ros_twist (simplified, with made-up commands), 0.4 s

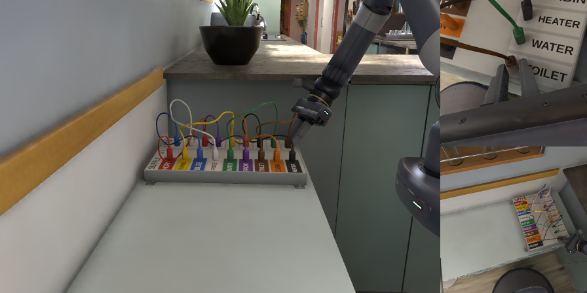R 377 -305 52, 55 31 -77, 49 -87 0, 18. Base. Camera 514 871 383, 5 -96 -29, -100 -6 0

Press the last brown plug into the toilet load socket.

twist: {linear: {x: -0.089, y: -0.051, z: 0.109}, angular: {x: -0.03, y: 0.05, z: 0.00}}
gripper: {position: 0.018}
cmd_vel: {linear: {x: 0.000, y: 0.000}, angular: {z: 0.000}}
